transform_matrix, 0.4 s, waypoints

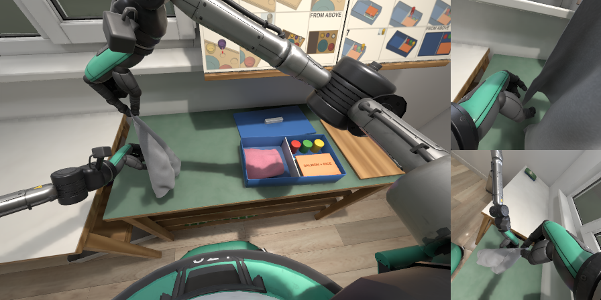R 404 149 340, 0 3 -100, 9 100 3, 0, tips 13 39 124, 17 48 125, 6 45 63, -10 43 56, -22 42 51. L 439 182 107, 18 -68 -71, -96 -26 1, 28, tips 15 -17 124, 15 -77 125, 6 -44 74, -10 -40 66, -22 -39 59. Base. Head -8 49. Camera 113 -11 568, 58 -9 -81, -14 -99 1
right matrix: -0.996 0.089 0.000 0.404 0.089 0.995 0.034 0.149 0.003 0.034 -0.999 0.340; gripper: 0.000; thumb: 0.013 0.039 0.124; index: 0.017 0.048 0.125; middle: 0.006 0.045 0.063; ring: -0.010 0.043 0.056; little: -0.022 0.042 0.051
left matrix: 0.194 -0.965 0.178 0.439 -0.683 -0.262 -0.681 0.182 0.704 0.011 -0.710 0.107; gripper: 0.028; thumb: 0.015 -0.017 0.124; index: 0.015 -0.077 0.125; middle: 0.006 -0.044 0.074; ring: -0.010 -0.040 0.066; little: -0.022 -0.039 0.059
base: 0.000 0.000 0.000
head: -0.140 0.856

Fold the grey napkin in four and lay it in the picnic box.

right thumb: 0.017 0.058 0.116; index: 0.021 0.030 0.116; ring: -0.010 0.044 0.055; little: -0.021 0.041 0.051
left matrix: 0.192 -0.965 0.177 0.440 -0.684 -0.261 -0.681 0.182 0.703 0.009 -0.711 0.108; gripper: 0.017; thumb: 0.015 -0.025 0.124; index: 0.015 -0.070 0.125; middle: 0.006 -0.044 0.075; ring: -0.010 -0.040 0.067; little: -0.021 -0.039 0.059
head: -0.142 0.853
